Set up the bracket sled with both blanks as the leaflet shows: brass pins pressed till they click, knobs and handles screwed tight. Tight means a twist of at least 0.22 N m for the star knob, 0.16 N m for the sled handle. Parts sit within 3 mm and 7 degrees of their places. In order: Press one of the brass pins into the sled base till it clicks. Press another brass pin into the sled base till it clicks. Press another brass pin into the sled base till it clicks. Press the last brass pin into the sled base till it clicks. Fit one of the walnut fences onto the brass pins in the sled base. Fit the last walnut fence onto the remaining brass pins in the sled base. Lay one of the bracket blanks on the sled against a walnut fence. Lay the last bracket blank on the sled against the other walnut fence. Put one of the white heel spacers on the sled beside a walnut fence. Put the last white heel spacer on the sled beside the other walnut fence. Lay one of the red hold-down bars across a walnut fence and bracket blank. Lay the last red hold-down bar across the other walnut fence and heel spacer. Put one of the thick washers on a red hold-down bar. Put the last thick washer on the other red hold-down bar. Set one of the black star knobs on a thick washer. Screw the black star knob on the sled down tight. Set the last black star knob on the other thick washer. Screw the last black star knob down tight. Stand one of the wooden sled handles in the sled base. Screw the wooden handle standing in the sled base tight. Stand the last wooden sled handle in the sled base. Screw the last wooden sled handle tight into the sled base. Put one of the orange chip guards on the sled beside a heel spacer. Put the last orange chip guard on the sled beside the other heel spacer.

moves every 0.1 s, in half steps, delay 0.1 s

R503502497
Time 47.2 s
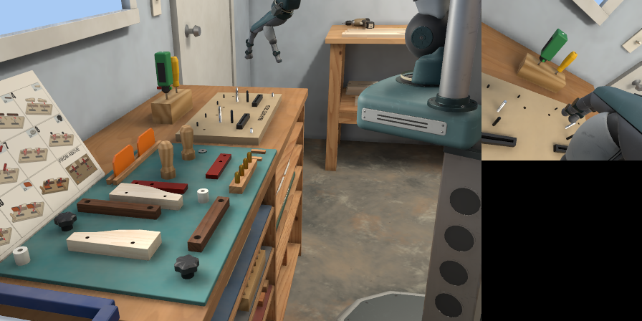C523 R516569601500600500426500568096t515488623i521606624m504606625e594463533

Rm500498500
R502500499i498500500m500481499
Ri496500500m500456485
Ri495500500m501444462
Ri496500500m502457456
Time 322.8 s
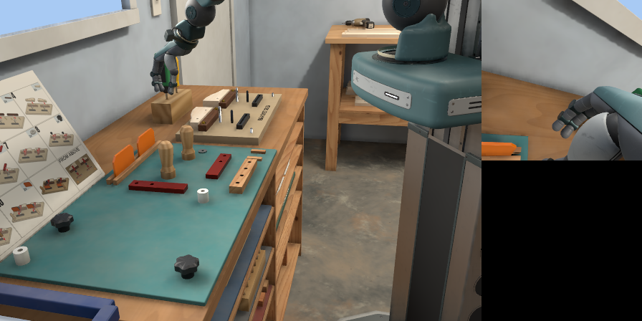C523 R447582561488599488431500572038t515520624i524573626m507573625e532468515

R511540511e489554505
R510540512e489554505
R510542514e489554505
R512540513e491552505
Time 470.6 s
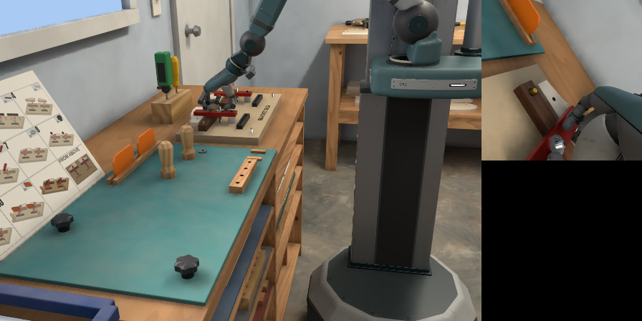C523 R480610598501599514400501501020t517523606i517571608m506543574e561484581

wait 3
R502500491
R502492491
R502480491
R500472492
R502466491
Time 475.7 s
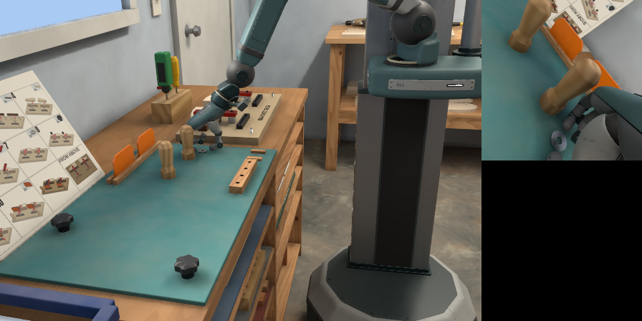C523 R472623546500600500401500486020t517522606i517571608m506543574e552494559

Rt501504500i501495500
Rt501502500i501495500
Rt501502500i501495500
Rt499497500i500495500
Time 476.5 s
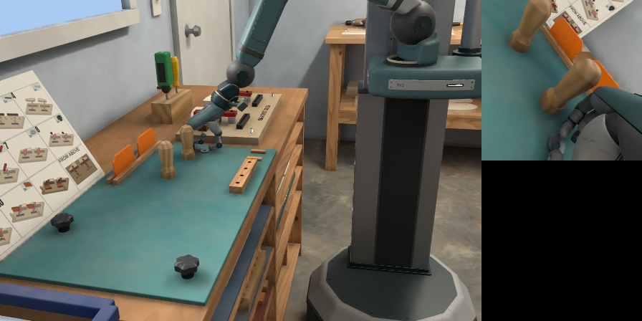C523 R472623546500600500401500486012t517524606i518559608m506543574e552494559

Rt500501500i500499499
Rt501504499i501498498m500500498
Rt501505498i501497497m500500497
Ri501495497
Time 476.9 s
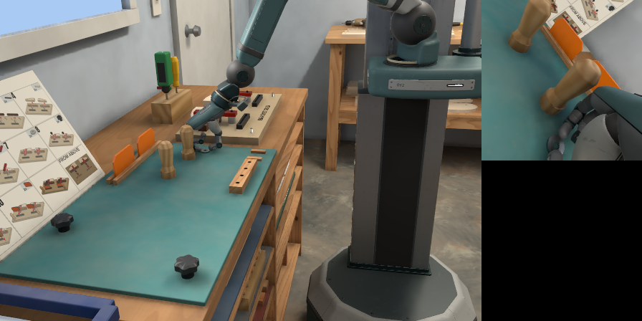C523 R472623546500600500401500486012t517524607i518558609m506543574e552494559

Rm500500497
Rm500500497
Rm500500497
hold
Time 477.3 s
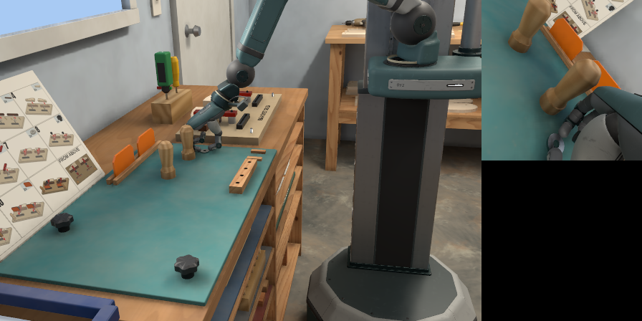C523 R472623546500600500401500486011t518526607i518559609m506544570e552494559

Rt499503499m500500497
hold
hold
Rt498502498m500501498
R503502489
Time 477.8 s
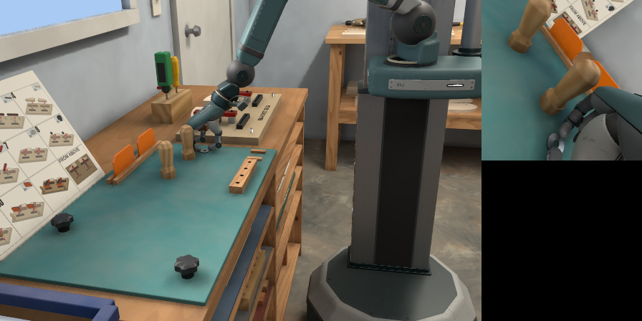C523 R472623546500600500401500486010t518526607i518559609m506544566e552494559

hold
hold
hold
R502466491
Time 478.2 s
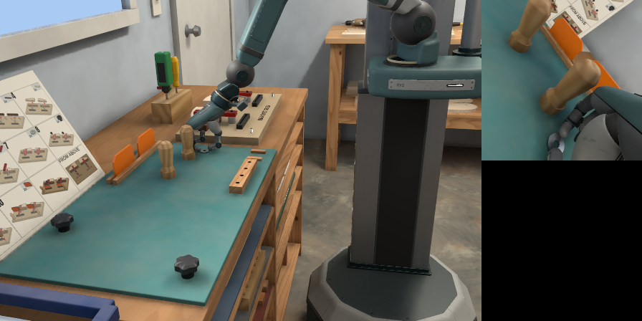C523 R471623546500600500401500486011t518526607i518559609m506545565e552494559

R498430494
R492408502502502501500
R484404509502504499500
R472408518500508500500
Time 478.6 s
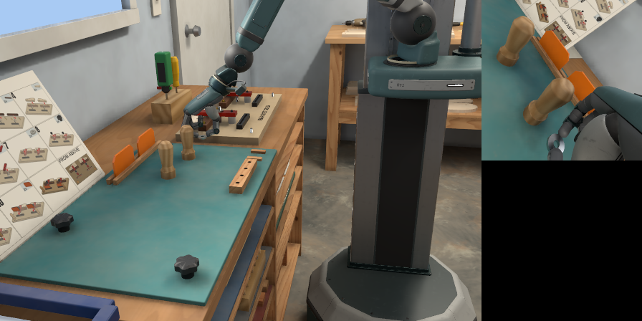C523 R470610548500600500401500486011t517526607i518559609m506545565e558487561

R462422527500510500500
R454456538502510499500
R450488543502512499500
R458508537500510500500
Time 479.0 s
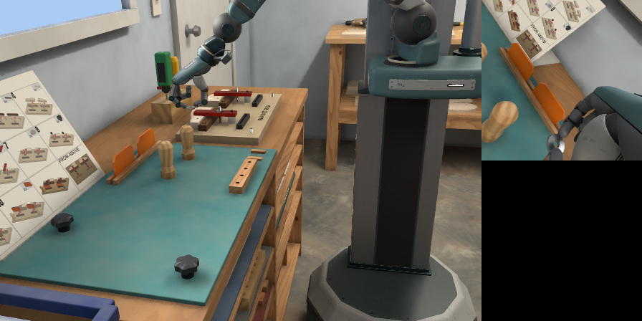C523 R463594554500600500400500492011t517526607i518559609m506545565e562482565

R470514527501508502500
R487510512
hold
hold
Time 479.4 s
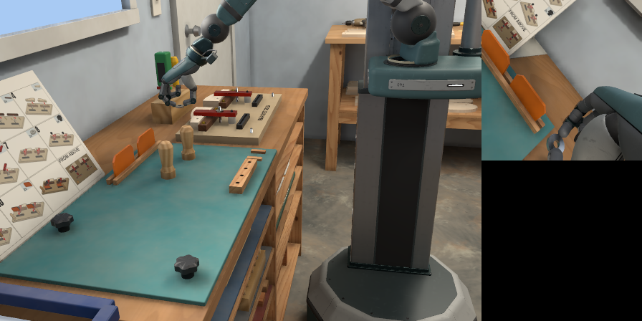C523 R454595564500600500400500498011t517526607i518559609m506545565e558486568

R506498492
hold
B506500500
B516500500
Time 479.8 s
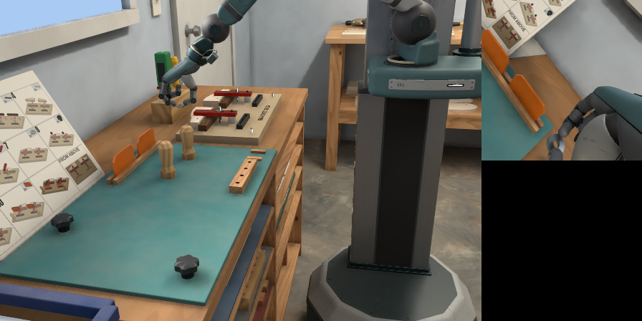C523 R455595564500600500400500498011t517526607i518559609m506545565e558486568

R501502487502500499500 B526500500
B536500500
B546500500
B553500499
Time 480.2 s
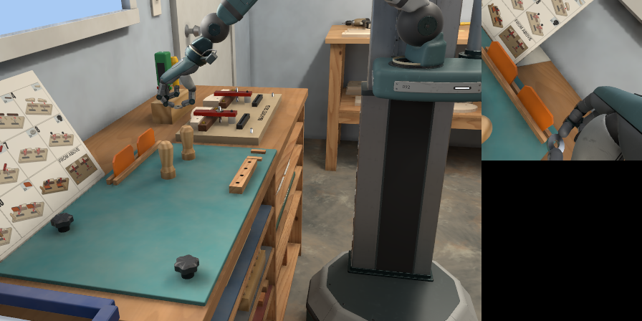C523 R454594555499600499400499498011t517526607i518559609m506545565e554488557

B559500499
B563500500
B567500498
B567500499
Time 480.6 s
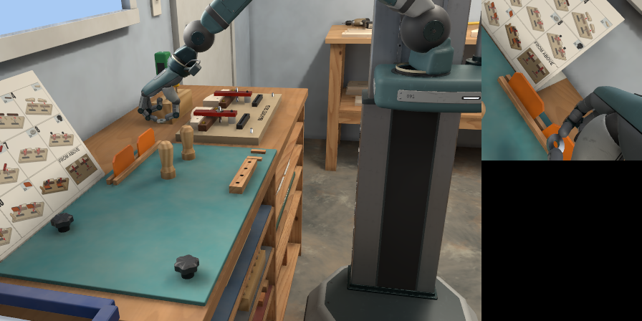C523 R447596533500600500400500497011t517526607i518559609m506545565e546490533

B564500500
B560500500
B554500500
B547500500
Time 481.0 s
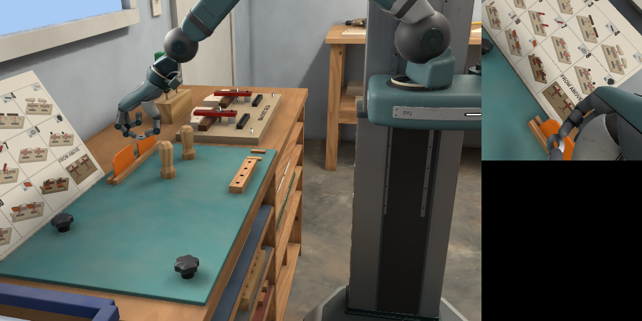C523 R439595502500600500400500498011t517526607i518559609m506545565e543486505

B539500501
B530500500
B519500500
B508500500
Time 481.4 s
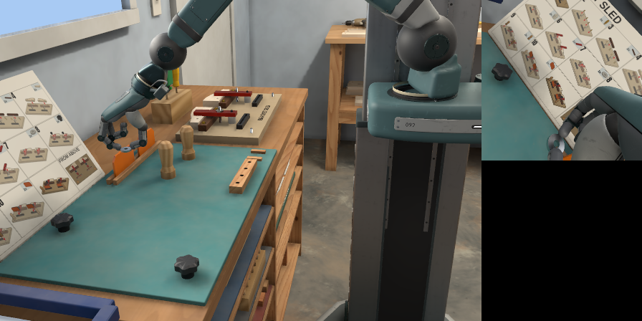C523 R435596484500600500400500498011t517526607i518559609m506545565e539486488

B501500496
B499500488
B499500478
R504500491 B500500469
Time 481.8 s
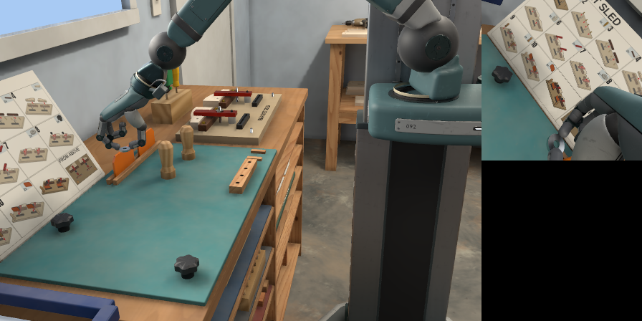C523 R435595485500600500400500500011t517526607i518559609m506545565e538486487

B500500460
R502500493 B500500453
B500500446
R502500493 B500500439
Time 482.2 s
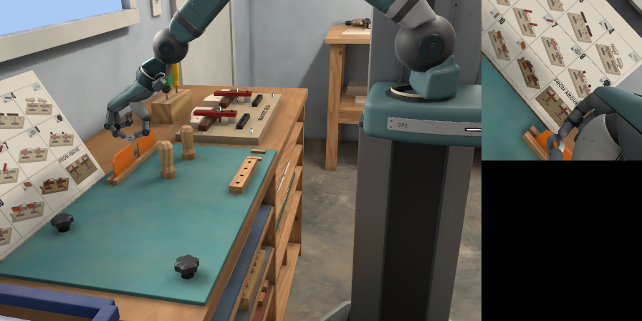C523 R434595505500600500401500511011t517526607i518559609m506545565e537486495

B500500433
B500500429
R502500493 B500500424
R502500493500502500500 B500500422
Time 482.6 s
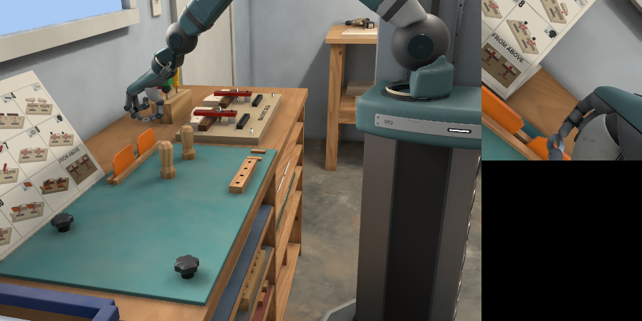C523 R438595539500600500405500531011t517526607i518559609m506545565e537486508

B500500420
B500500419
B500500420
B500500422
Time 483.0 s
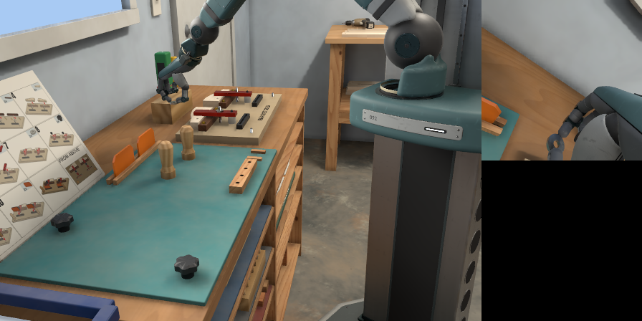C523 R450595573500600500414500551011t517526607i518559609m506545565e541486524

B500500424
B500500428
B500500433
B500500439
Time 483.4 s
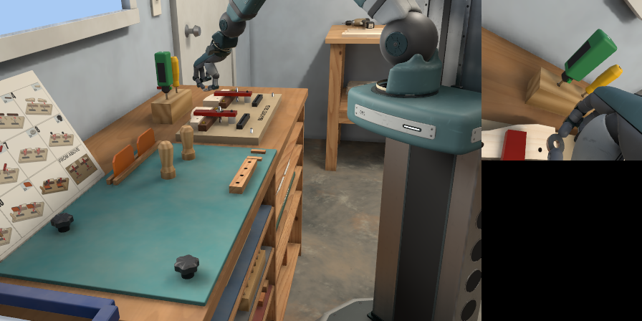C523 R471595607500600500428500570011t517526607i518559609m506545565e548486538

R496500493502500499500 B500500445
B500500452
R495502491 B500500460
B500500469
